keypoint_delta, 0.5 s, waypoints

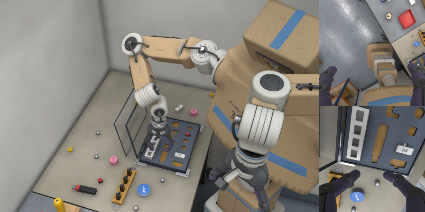R -13 1173 906, 0 100 -7, 99 -1 -12, 42, tips 0 -30 146, 0 29 146. L 166 694 401, -2 100 -1, -66 0 75, 126, tips 0 75 146, 0 -74 147. Base. Camera 1275, -1 71 70, 100 1 0

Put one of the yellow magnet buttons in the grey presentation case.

R415501385488498511487499579t500500500i500499500 L500500499500500500500500500 B500500500
